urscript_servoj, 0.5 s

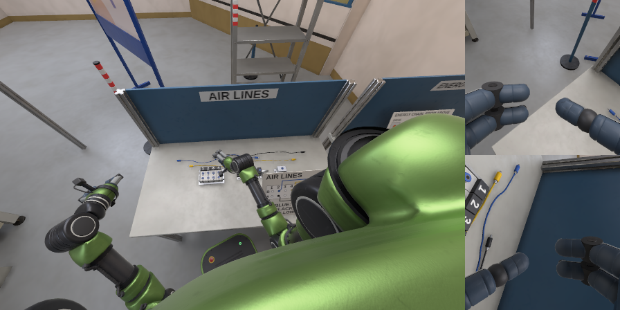R joints 0 -12 115 8 -76 -24, 550 -155 214, 86 35 -38, 32 21 92, 24, tips 0 -21 130, 12 20 131, -12 20 131. L joints 18 -11 144 36 -78 86, 506 309 400, 75 34 -57, 42 -91 0, 24, tips 0 21 129, 12 -20 130, -12 -20 130. Torso joints 816. Base. Camera 95 -30 949, 49 -24 -84, -44 -90 0
servoj([-0.0057, -0.2114, 2.0106, 0.1362, -1.3303, -0.4267]) # right
rq_move(206) # right
set_thumb([0.000, -0.021, 0.130]) # right
set_index([0.012, 0.020, 0.131]) # right
set_middle([-0.012, 0.020, 0.131]) # right
servoj([0.3214, -0.1945, 2.5146, 0.6233, -1.3543, 1.5009]) # left
rq_move(207) # left
set_thumb([0.000, 0.021, 0.129]) # left
set_index([0.012, -0.020, 0.130]) # left
set_middle([-0.012, -0.020, 0.130]) # left
set_torso([0.816])
set_base([0.000, 0.000, 0.0000])

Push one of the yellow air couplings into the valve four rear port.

servoj([-0.0821, -0.1639, 1.9229, -0.0186, -1.3065, -0.8905]) # right
set_thumb([0.000, -0.022, 0.130]) # right
servoj([0.3219, -0.1953, 2.5154, 0.6238, -1.3543, 1.5006]) # left
rq_move(206) # left
